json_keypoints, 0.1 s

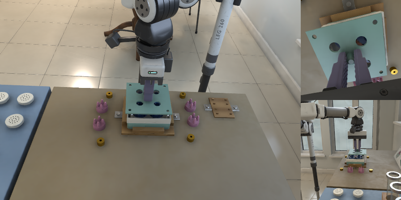R 658 35 96, 0 1 -100, -93 -37 -1, 13. Base. Camera 1074 155 489, -70 -19 -69, -33 94 8
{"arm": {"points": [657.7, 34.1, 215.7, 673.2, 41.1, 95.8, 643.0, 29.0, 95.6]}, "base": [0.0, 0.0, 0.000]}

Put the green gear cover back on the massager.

{"arm": {"points": [646.7, 32.9, 212.7, 659.1, 39.3, 92.7, 633.3, 28.9, 92.7]}, "base": [0.1, 0.0, 0.000]}
